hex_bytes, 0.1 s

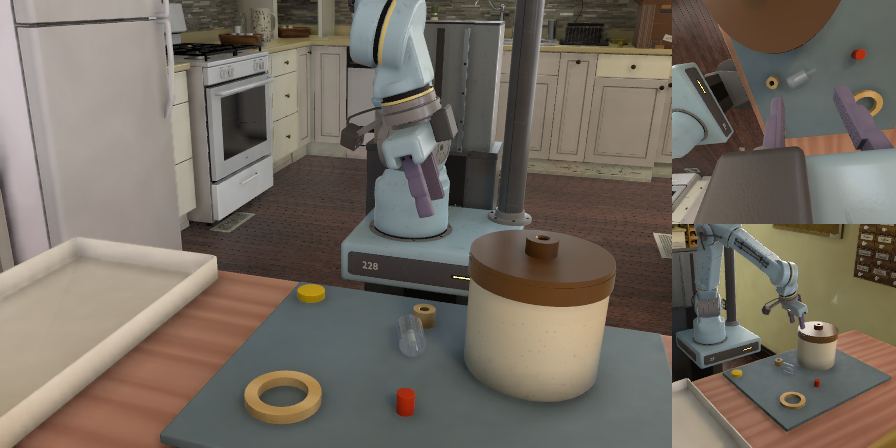R 119 222 745, 31 95 -6, -34 6 -94, 49. Camera 1249, 0 34 94, 100 0 0

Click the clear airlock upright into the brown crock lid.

79B7FA7EB82B83D72050A
